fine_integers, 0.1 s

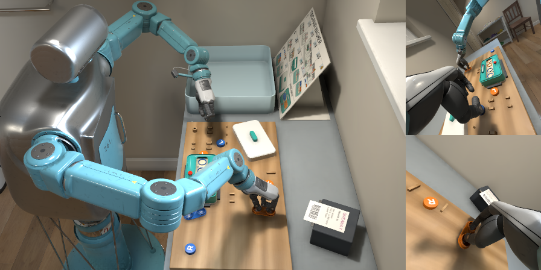R 608 -130 57, 0 0 -100, 99 -16 -1, 3, tips 15 34 124, 16 61 125, 6 44 66. L 422 198 130, -1 -24 -97, -42 88 -22, 6, tips 18 -32 106, 18 -62 108, 6 -43 74. Base. Camera 513 -891 1067, -7 73 -68, 100 5 -5
60829,-13007,5701,-23853,-20378,41,322,1543,3418,12388,1559,6078,12504,644,4402,6633,42150,19785,12991,6568,-29876,3686,554,1805,-3221,10610,1782,-6217,10770,641,-4332,7408,0,0,0

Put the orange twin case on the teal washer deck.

59870,-12661,9601,-22943,-21400,44,0,1624,4290,12137,1659,5370,12295,644,4402,6333,42152,19781,12991,6568,-29880,3687,584,1806,-3219,10611,1756,-6197,10754,637,-4344,7433,-8,-10,-3
